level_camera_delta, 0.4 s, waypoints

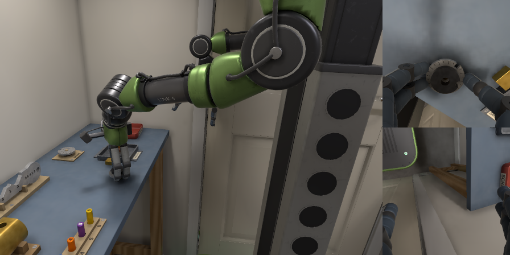R 24 273 850, -34 94 3, -93 -35 9, 126, tips 0 -75 146, 12 74 147, -12 74 147. L -185 360 592, 0 100 0, -49 0 87, 43, tips 0 30 145, 12 -30 147, -12 -30 147. Base. Camera 385, 2 36 93, 100 -4 0

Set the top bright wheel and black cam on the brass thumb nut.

R500500500i500500500m500500500 L499479501500500500509t500505500i500496500m500496500
